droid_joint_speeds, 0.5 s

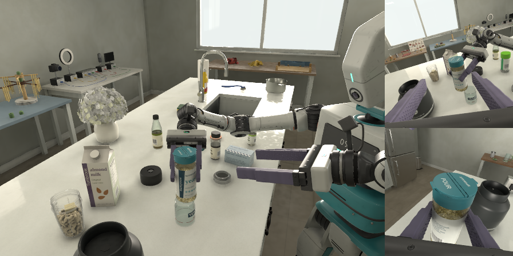R joints 75 30 -45 65 -74 70 -46, 653 -72 238, 29 86 -43, 95 -31 0, 64. L joints 83 58 -51 115 -90 47 5, 537 97 363, 62 -74 -26, -78 -62 -8, 100. Torso joints 372. Base. Camera 818 551 686, -26 -87 -41, -96 30 -1

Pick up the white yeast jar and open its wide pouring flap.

[0.06, -0.07, 0.03, 0.17, 0.23, 0.31, -0.05, 0.59, -0.29, -0.33, 0.04, -0.22, 0.36, -0.26, -0.56, 0.25, 0.000, 0.000, 0.000, 0.000]
